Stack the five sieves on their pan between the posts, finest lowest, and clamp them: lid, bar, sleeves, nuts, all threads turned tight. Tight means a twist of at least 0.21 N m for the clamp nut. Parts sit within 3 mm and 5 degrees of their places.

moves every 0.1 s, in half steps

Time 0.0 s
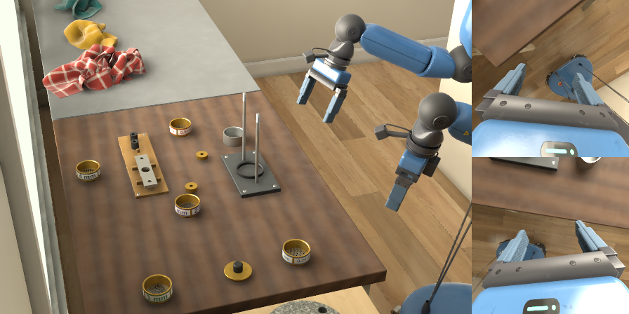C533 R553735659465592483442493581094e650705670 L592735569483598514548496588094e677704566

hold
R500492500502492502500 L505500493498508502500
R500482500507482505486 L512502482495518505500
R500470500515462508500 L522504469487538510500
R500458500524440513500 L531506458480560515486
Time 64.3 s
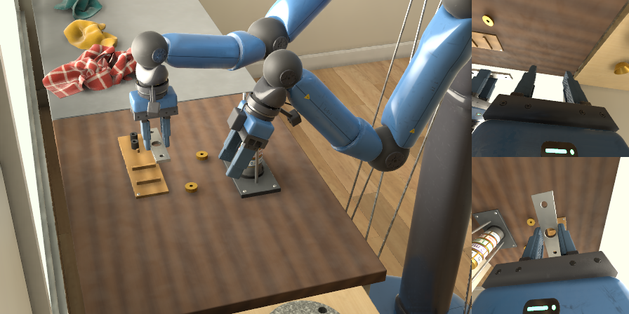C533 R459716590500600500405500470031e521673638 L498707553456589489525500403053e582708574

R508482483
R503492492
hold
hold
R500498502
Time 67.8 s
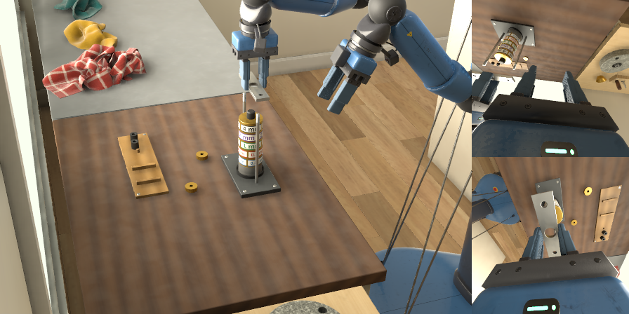C533 R513696621499600499404499472031e574655668 L551689586455589489523500403053e634691604

hold
hold
hold
hold
hold
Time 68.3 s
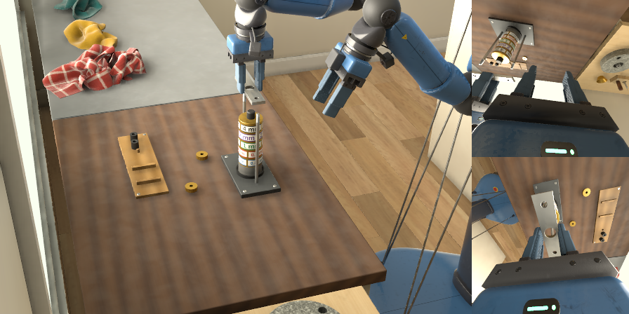C533 R511697620500600500404500472031e573655668 L549689585456589490523500403053e633691603

hold
hold
hold
R498508498
R502514502
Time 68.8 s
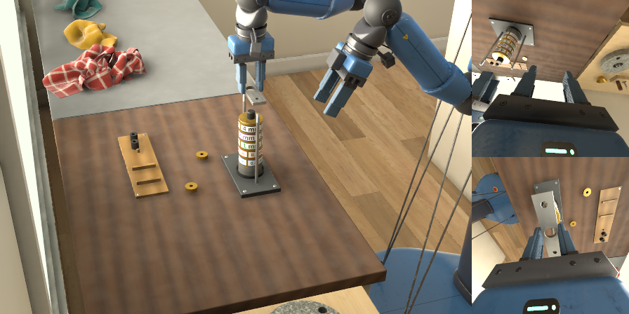C533 R511699620500600500404500472031e574655668 L549690585456589490523500403053e633691603

R506522503
R507526505500498500500
R504522503
R500514500
hold
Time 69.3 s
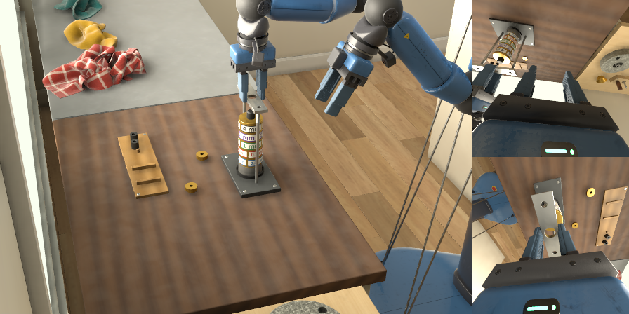C533 R512704621500600500404500471031e575657669 L550689585455589490523500403053e633691603

hold
hold
hold
hold
hold
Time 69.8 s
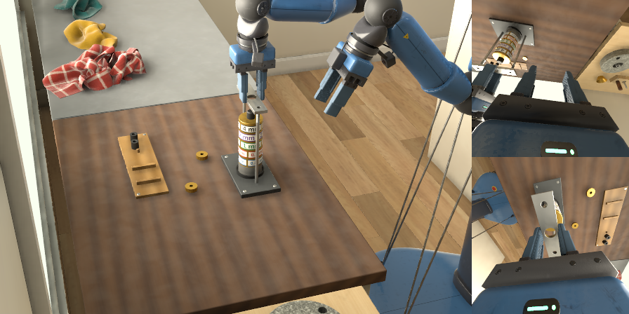C533 R512704621500600500404500471031e575657668 L549689585455589490523500403053e633691603

R498502500
R496506501
R498510500
R500512500
R502510502
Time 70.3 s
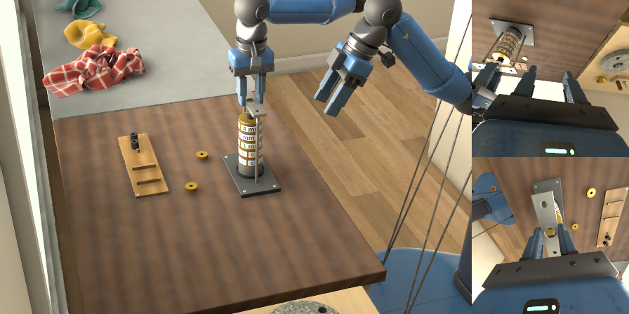C533 R511707621500600500404500471031e575657669 L549689585456589490523500403053e633691603

R500506502
R498502498
R497498494
hold
R498498496
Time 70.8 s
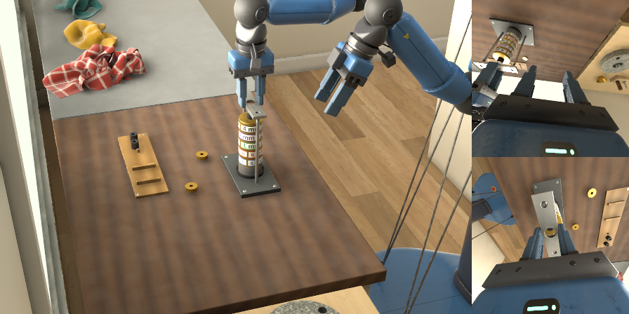C533 R511707621501600500404501472031e574656668 L550689585455589490523500403053e633691603

hold
hold
R500504500
R501512504
R502520504
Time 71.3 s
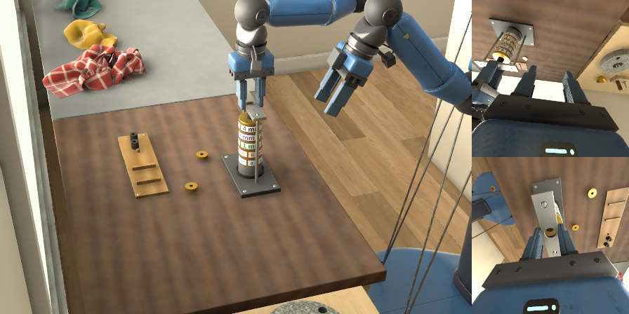C533 R511709621500600500404500471031e575657669 L549689585455589490523500403053e633691603

R502520502
R502516500
R500508500
R500502502
hold
hold
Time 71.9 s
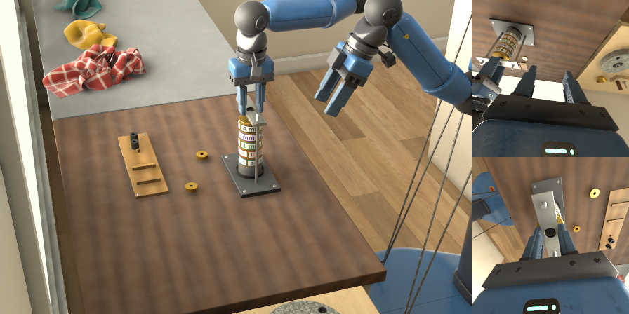C533 R511713621500600500404500471031e575658669 L549689585455589490523500403053e633691603

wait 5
R500502502
R500508502
R500512502
R500514502
R500510502
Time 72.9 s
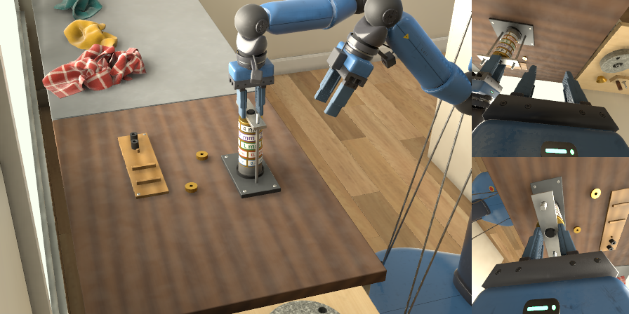C533 R511715621500600500404500471031e575658669 L549689585455589490523500403053e633691603

R500506502500502500514
hold
hold
hold
R500500500
